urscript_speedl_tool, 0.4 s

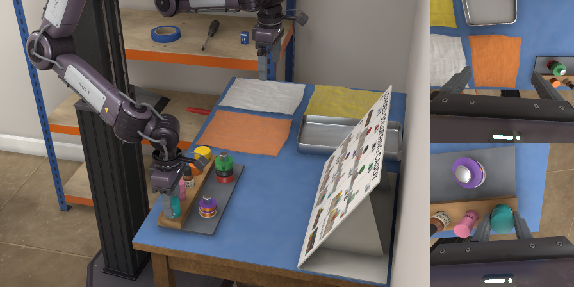R -144 921 1172, 0 100 0, -29 0 -96, 39. L 118 731 1529, 0 100 0, -37 0 -93, 110. Base. Camera 1755, -2 54 84, 100 4 0

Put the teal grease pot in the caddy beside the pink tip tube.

speedl(in_tool([0.000, 0.000, 0.023, 0.00, 0.00, 0.00]), a=5) # right
rq_move(170) # right
speedl(in_tool([0.000, 0.000, 0.000, 0.00, 0.00, 0.00]), a=5) # left
rq_move(0) # left
set_base([0.000, 0.000, 0.000])
